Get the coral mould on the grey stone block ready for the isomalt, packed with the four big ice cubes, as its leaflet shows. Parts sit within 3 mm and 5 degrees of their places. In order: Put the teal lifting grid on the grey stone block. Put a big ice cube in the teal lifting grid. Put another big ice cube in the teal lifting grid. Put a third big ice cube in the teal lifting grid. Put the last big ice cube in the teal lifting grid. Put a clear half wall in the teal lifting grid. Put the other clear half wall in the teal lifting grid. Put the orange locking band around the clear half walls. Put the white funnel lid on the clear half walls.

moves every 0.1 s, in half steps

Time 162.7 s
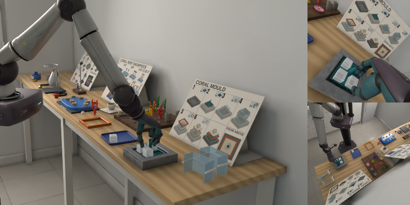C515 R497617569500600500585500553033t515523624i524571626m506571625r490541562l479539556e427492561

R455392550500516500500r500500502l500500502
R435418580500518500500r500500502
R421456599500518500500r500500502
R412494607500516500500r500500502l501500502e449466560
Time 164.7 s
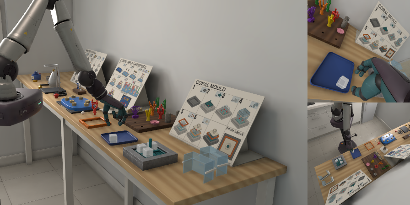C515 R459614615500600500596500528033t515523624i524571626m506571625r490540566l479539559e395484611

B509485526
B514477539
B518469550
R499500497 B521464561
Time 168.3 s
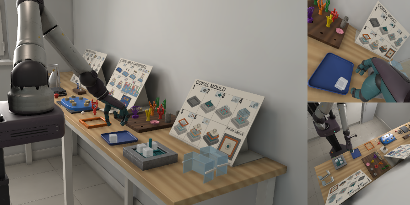C515 R460614615500600500596500527043t515518624i524576626m506576625r490540566l479539559e384492589

R499498497
R496504502
R491514511
R485532519500502500500
R483552525
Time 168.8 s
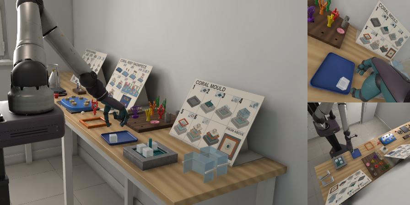C515 R459616616500600500596500527043t515518624i524576626m506576625r490540566l479539559e383494591

R486562522
R490564512499502502500
R495554504
R498540499
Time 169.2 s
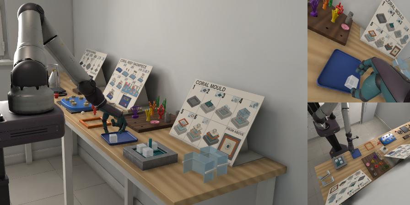C515 R457626619500600499597501526043t515518624i524576626m506576625r490540566l479539559e381503597

R501524498
R499512497
hold
hold
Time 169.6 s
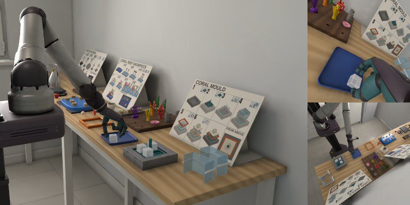C515 R457629619499600500597501526043t515518624i524576626m506576625r490540566l479539559e382506599

hold
Rt500506500i500494500m500495500
hold
Ri500494500m500495500
Rt500505500i500494500m500495500
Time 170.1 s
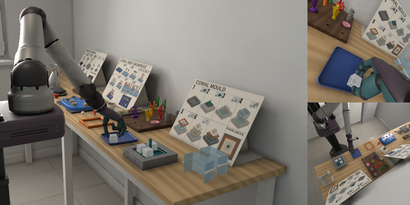C515 R457629619499600499597501526032t515523624i524570626m506571625r490540566l479539559e382506599

Rt500504500i500494500m500495500
Rt500504500i500494500m500495500
Rt501503499i500498499m500499499
Rt501510498i499496499m500498499r500500498l500500499
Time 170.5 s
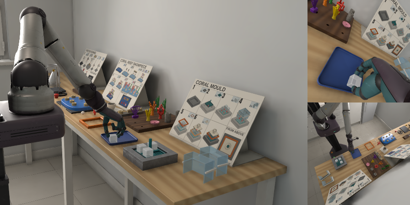C515 R457629619499600500597501526029t515523625i524567626m507568625r490540566l479539559e382506599

Rt502515496i499494498m500496498r500500497l500500497
Rt501516496i499492498m499494498
R499486497i499491498m499493498r500500497
R499464497r500500497l501501498
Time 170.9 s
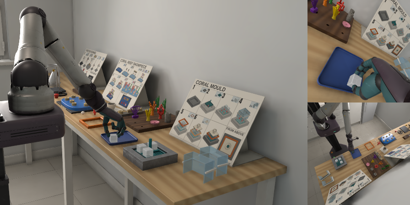C515 R457629619499600499597501526027t515526624i524567626m506569625r490540562l479539556e382506599

R512436486501498498500m500493498l501501498
R533414469501494498500r500500497l501501498
R561404444500488500500l500500498
R587406423500486500500r500501497l500500498
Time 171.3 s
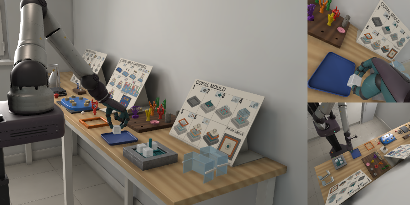C515 R463616615500600500596500529027t515525624i524567626m506568625r490540559l479540554e386495592

R604410408500484500500
R611416401500482500500r500501498l500501498
R608420401500484500500
R601428409501484498500r499501498
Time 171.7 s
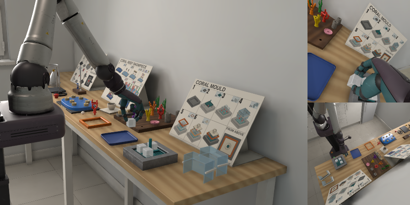C515 R481603600499600499593501538027t515525624i524567626m506568625r490541557l479541552e408478576

R591434416501486498500
R582446427501488498500
R573456433500490500500
R567464439500492500500
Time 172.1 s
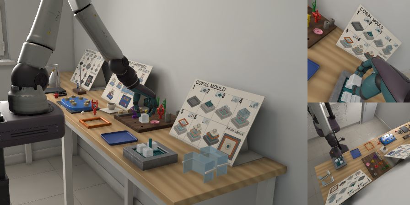C515 R494595590500600500590500544027t515525624i524567626m506568625r490542556l478541551e423471557

R563472441500492500500
R571500436501490498500
R578540429501486498500e605528428
R568578437501486498500
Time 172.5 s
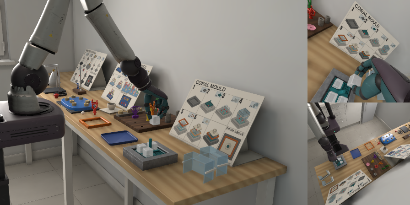C515 R503595581500600499588500548027t515526624i524567626m506568625r490542556l478541551e436471543

R546602456503486499500
R520598477503490499500
R505582489500492500500
R501554496
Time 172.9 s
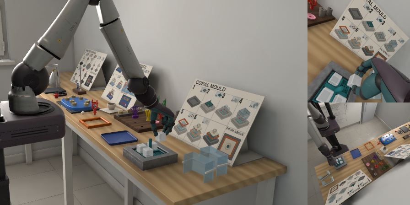C515 R510611576500600500584500554027t515526624i524567626m506568625r490542556l478541551e451479545

hold
hold
hold
hold
R492508497500504500500
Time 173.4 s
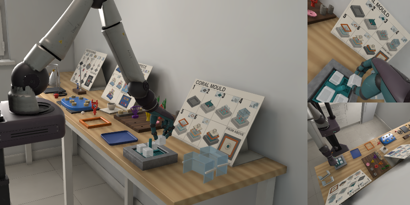C515 R510614576500600500584500555027t515526624i524567626m506568625r490542556l478541551e453482548

R489518495500508500500
R487530494500510500500
R489538495
R493536496
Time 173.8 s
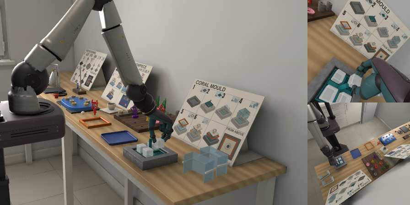C515 R508617576500600500586500551027t515526624i524567626m506568625r490542556l478541551e454484553

R497530498
R499518497501502498500
hold
hold
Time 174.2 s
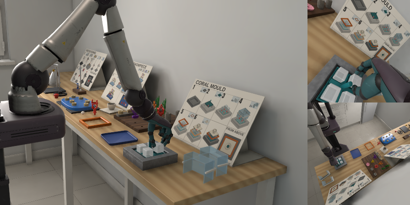C515 R508621576501600500586499550027t515526624i524567626m506568625r490542556l478541551e456487556

R498500499500500500500
R498498499
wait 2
R499500497
R499506497500502500500
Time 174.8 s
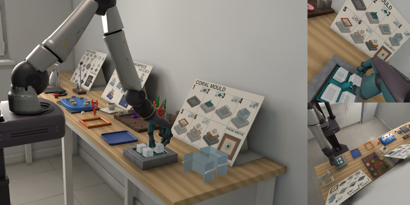C515 R508621576501600500586500550027t515526624i524567626m506568625r490542556l478541551e456487556

R499510497
R501512498499502502500
R501512498
R498512499
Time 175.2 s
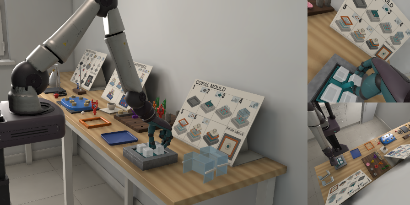C515 R508624575500600499587500549027t515526624i524567626m506568625r490542556l478541551e457489557

R498510499
R498506499
hold
Rt502515497i499490497r500501500
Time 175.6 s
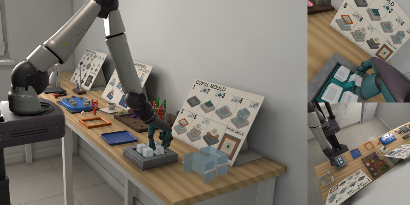C515 R508625576500600499587501549027t514526624i524567626m506568625r490542556l478541551e457490558

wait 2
Rt501508498i499496499m500497499
Rt500501500i500501500m500501500r500499500
Rt500498500i500503500m500503500
Rt500498500i500503500m500503500
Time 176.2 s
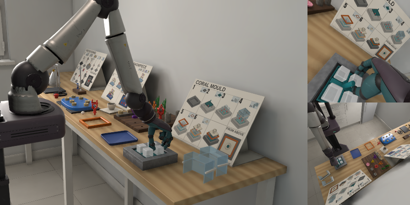C515 R508625576500600499587501549030t514524625i524568626m506569625r490542556l478541551e457490558

hold
Rm499500500
R499486497i500502500m500499500r500499502l500499501
R499464497r500500503
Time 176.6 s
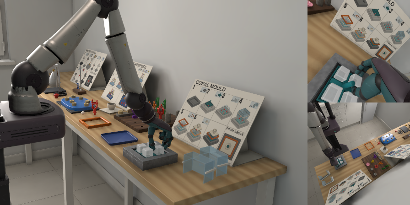C515 R508624576500600499587501549033t514523625i524571626m506570625r490541557l478541552e457490558

R515440491t501500500i500501500r500499504l500499502
R547426480502502501500r500499503l501499505
R585426465r500498503
R619436454i500499500r500499503
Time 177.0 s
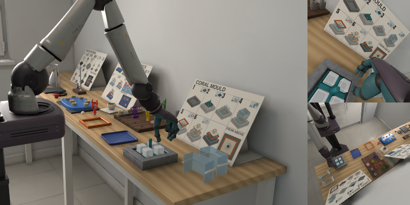C515 R516614573499600500587501549033t515522625i524571626m506570625r490539562l479539556e455484547

R640446444501504498500l500500502
R652452440r500500502l500500502
R659456437r500500502
R661458434501504498500l500500502
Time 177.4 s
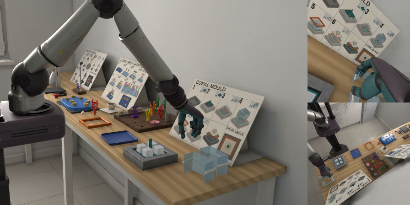C515 R540607565499600499588501548033t515523625i524570626m506570625r490539564l479539559e465489519

R656464435501506498500r500501502
R640476441
R612496454
R579518468501502498500
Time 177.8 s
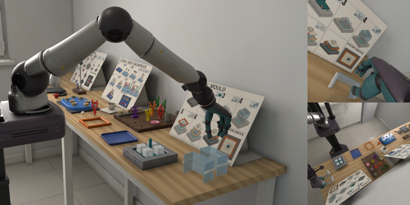C515 R562604556499600500589501546033t515523625i524570626m506570625r490540566l478539560e473505502

R549526480
hold
R508510498
R500502500
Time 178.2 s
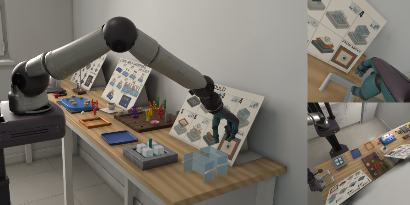C515 R567607555500600500589500545033t515523625i524570626m506570625r490540566l478539560e477512500

hold
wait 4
R496496502
hold
hold
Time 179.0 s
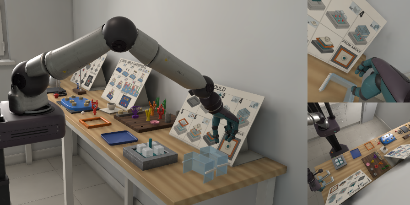C515 R567607555500600500589500545033t515523625i524570626m506570625r490540566l478539560e477512500

hold
R497498501
hold
R497500501t500506500i500495500m500496500
R494508508t500504499i499497499m500499500
R492522516t500504500i500496500m500497500
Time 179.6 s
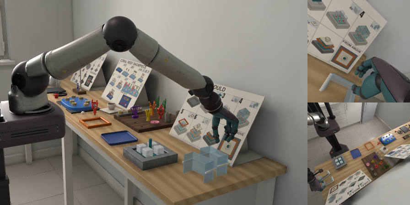C515 R566607556500600500589500545026t515527624i524567625m506568625r490540566l478539560e477511501

R489542524500502500500t500504499i500497499
R488558526t500501500i500498500m500497500
R488564521t500504499
R492558512t500500501
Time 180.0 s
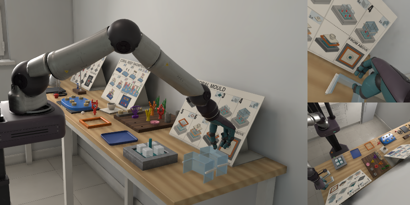C515 R565616559500600500590500545021t515529624i524565625m506565625r490540566l478539560e479513506

R495546504t500503500i500499500m500498500l501500499
R497532501t500498500i500501500m500500501l501500500
Rt500499500i500501500m500501500
R498508499m500501500
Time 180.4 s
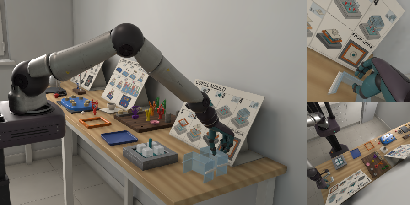C515 R565622559500600500590500545022t515529624i524565625m506565625r490540566l479539560e481516508

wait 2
R497498501
hold
Rt500505500i500496500m500495500
hold
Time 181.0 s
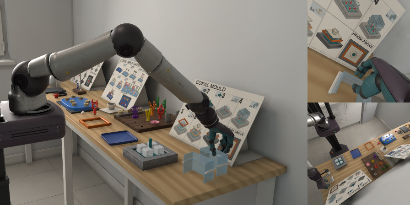C515 R565622559500600500590500545021t515529624i524565625m506565625r490540566l479539560e481516508

Rt500505500i500496500m500495500
Rt500504500i500496500m500495500
Rt500504500i500496500m500495500
Rt500504500i500496500m500495500
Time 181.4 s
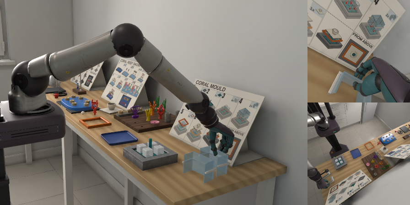C515 R565622559500600500590500545009t515535624i524560625m506558625r490540566l479539560e481516508

Rt500504500i500496500m500495500
Rt500504500i500496500m500495500
Ri500495500m500499500
Rt500499500i500495500
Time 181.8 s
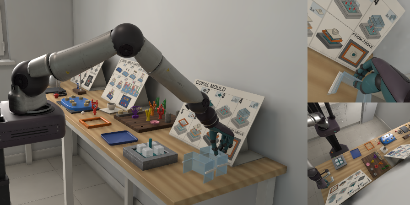C515 R565622559500600500590500545002t515538625i524555625m507555626r490540566l479539560e481516508

Rt500502499i500498500m500497499
Rt500509497i499498498m499494497r500500499l500500499
Rt501516495i498496498m499491496r500500497l500500497
Rt502520493i498494497m499490495
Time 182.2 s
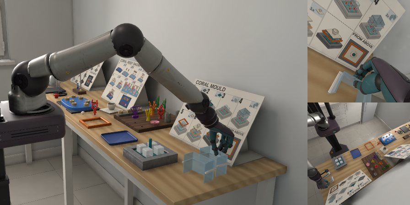C515 R565622559500600500590500545000t515539624i523554625m506554626r490540565l479539559e481516508

R498488499t502518493r500500497
R497466501i499493497r500500497l501500498
R497432501l501500498
R495398504r500500497l500500498e472452481
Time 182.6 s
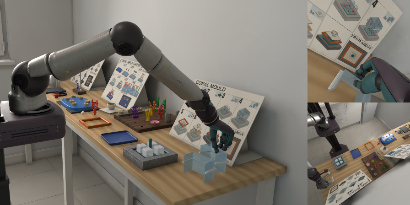C515 R565618560500600500590500544000t515540624i524554625m507553626r490540561l479540556e480514507

R489376509500506500500i498492497r500500497l500500498e463432495
R477370523500516500500e454410527
R462390540499532502500r500501497l500501498e448392578
R445428557499552502500e442390639
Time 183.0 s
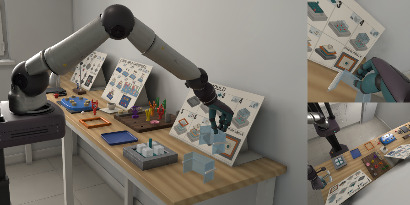C515 R562599562500600500592500538000t515540624i523554625m507553626r490540558l479540553e473501509

R429464561499566502500e437400679
R416486550498576499500t501516494r499501499l500501498e428418689
R407494532498580499500e421436673
R401498516499580497500e420454646
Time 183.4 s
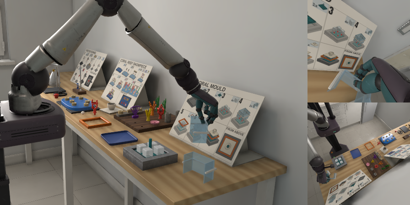C515 R550596571499600500600501502000t515540624i523554625m507553626r490541557l478541551e462487537

R397500504499580497500r500502499e427468615
R395502496498580499500
R394504490498580499500
R395506486497580501500
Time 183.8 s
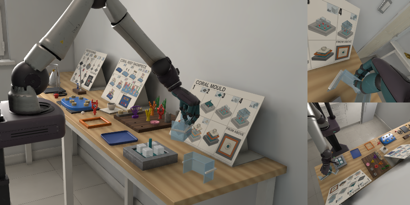C515 R534596571500600501591500459000t515540624i523554625m507553626r490543556l478541551e450482552

R396508484497580501500
R396512484499580502500
R398518483499576502500
R407524484499568502500
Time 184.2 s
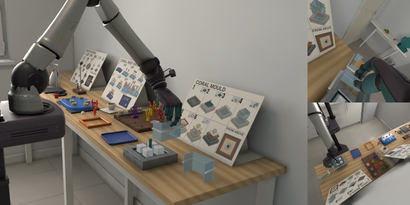C515 R520597569500600501570500428000t515540624i523554625m507553626r490543556l478541551e444480559

R422532487499552502500
R442540490499532502500
R459538492e512514515
R478528493
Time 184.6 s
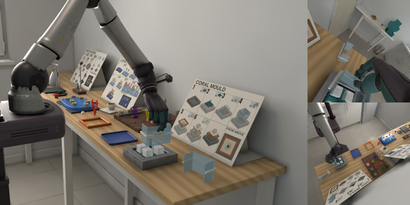C515 R507603567500600500547500412000t515540624i523554625m507553626r490543556l478541551e444482563

hold
R497504498
hold
hold
hold
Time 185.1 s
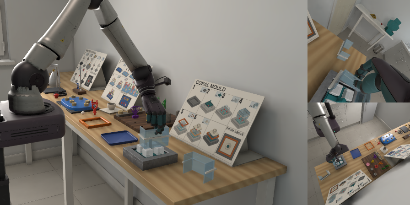C515 R506605567500600500547500412000t515540624i523554625m507553626r490543556l478541551e445483563

hold
R501500496
hold
Rt500516494m499492496
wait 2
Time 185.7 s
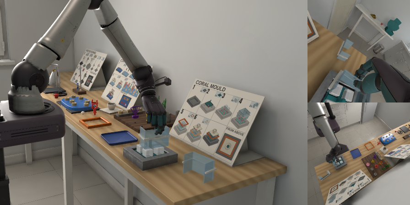C515 R506605566500600500547500412000t515540624i523554625m506553626r490543556l478541551e445483563

R499502497500494500500
R498508499498486499500
R500518500498480499500
R498526499498480499500
